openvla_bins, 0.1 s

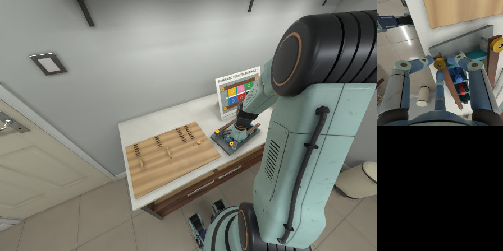R 245 100 708, 1 65 76, 24 -74 63, 34, tips 0 -25 146, 22 13 147, -22 12 146. Base. Head -26 49. Camera 1485, 0 -66 -75

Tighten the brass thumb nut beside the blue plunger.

128 128 128 127 99 93 60 128 128 128 128 128 128 128 128 128 128 128 128 128 128
